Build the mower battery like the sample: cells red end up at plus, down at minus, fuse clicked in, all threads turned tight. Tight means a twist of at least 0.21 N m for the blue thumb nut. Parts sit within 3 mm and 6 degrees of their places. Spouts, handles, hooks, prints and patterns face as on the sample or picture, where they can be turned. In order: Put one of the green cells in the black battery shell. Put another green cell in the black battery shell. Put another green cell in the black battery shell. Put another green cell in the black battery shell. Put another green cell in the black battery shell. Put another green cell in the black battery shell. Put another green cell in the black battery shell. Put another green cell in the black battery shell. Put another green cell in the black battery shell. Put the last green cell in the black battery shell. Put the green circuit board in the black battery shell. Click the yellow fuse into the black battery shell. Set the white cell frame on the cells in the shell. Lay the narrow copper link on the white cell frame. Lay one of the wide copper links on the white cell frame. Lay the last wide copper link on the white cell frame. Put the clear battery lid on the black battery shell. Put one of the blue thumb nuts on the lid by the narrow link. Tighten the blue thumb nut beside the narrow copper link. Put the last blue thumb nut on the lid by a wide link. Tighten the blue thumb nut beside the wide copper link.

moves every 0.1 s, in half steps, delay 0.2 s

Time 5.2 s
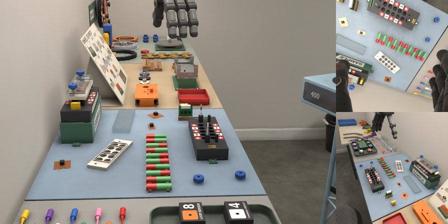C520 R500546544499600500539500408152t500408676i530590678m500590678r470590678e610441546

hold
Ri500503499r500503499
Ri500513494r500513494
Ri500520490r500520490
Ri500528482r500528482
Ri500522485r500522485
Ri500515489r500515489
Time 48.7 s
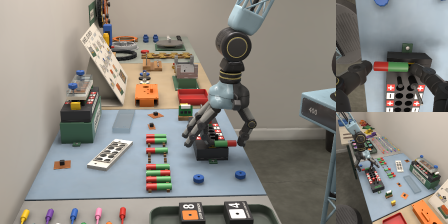C520 R540625528497600500400497496071t500451676i530611667m500545678r470613667e600457534

R502472502500482500500t500505500m500494500r500506495
R504474501500464500500t500508500m500491500
R508484500500446500500t500511500i500502498m500489500
R508494500500434500500t500512500m500488500
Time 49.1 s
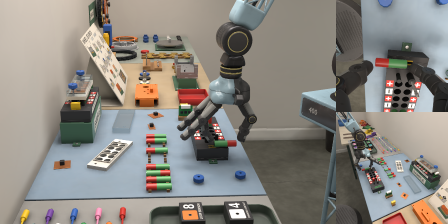C520 R540621528497600500401497488066t500453676i530623659m500542678r470625657e604455535

R511500502500428498500t500512500m500488500
R511500502500426498500t500512500m500488500
R511500502500426500500t500512500m500495500
R511500502500426500500t500506500m500495500
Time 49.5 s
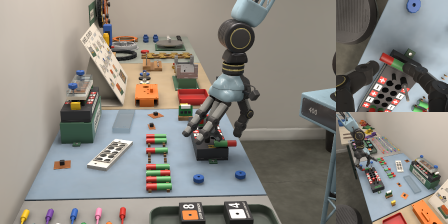C520 R542620528497600499417497445040t500466676i530622660m500528678r470621660e607454539

R508500500500426500500t500506500
R508498500500426500500t500502499i500502498m500494499r500503498
R510498500498426500500t500502500i500503497m500499500r500503497
R511500502498430500500i500504496r500503497
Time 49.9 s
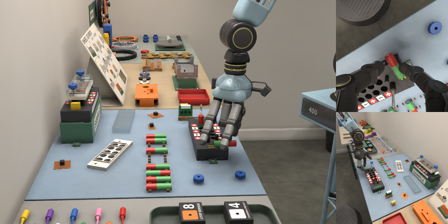C520 R544620528498600498455497411025t500474676i530622660m500522678r470621660e607454541

R509500502496442499500t500501500m500501500
R506500501496460499500
R502500502496478501500
R500500500498492500500
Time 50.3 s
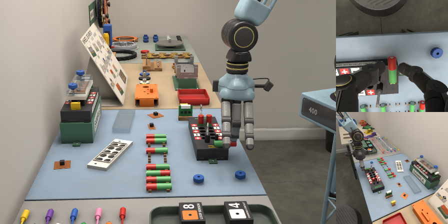C520 R546620528499600496499496400023t500476676i530621660m500521678r470624657e608454544

R500500500
hold
hold
R502504500
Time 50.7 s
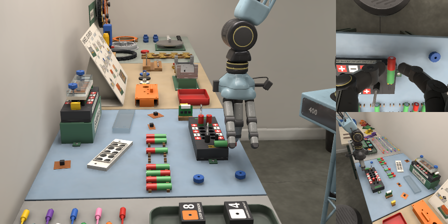C520 R546620528500600494505494400022t500476676i530621660m500521678r470624657e608454545

R502510500
R502518500
R500524500
R500524500
R500522500
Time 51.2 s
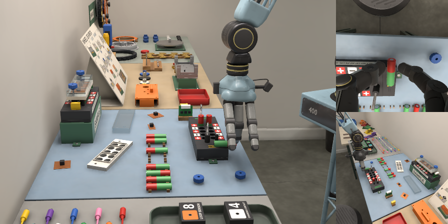C520 R547622528500600494505494400022t500476676i530621660m500521678r470624657e606454545

R500516500
R500512500
hold
hold
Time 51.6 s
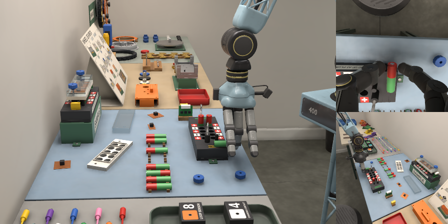C520 R547626528500600494505494400022t500476676i530621660m500521678r470624657e601456545

hold
Rt500503500i500503497m500497500
Rt500505500m500495500
hold
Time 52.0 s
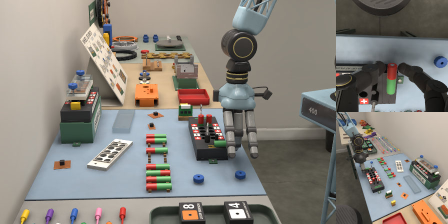C520 R547627528500600494505494400022t500476676i530621660m500521678r470624657e600456545

Rt500505500m500495500
Rt500501499m500498499
Rt500501499i500502498m500497498r500496503
R500498500i500501499r500494505
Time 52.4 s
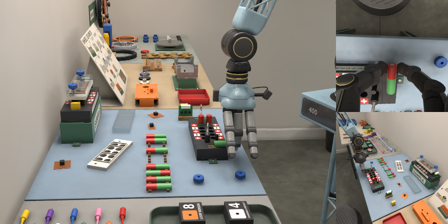C520 R547627528500600494505494400015t500480676i530620661m500518679r470624657e600456545

R500492500i500501499m500497499r500494505
R500482500i500501499m500498500r500496504
R498472500
R498466500500500502500
